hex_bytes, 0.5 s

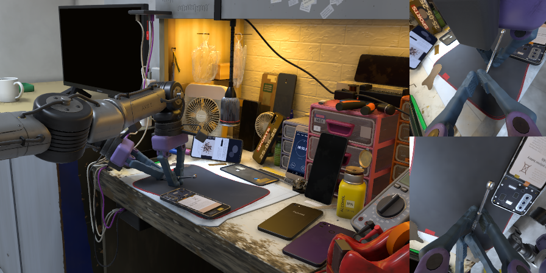R -65 370 967, 12 99 -2, -56 5 -83, 0. L -109 363 1005, 85 52 3, 4 0 -100, 0. Camera 386, 0 26 97, 100 -2 0

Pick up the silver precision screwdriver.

8038057DB800800800DE8800800800800800800FFF
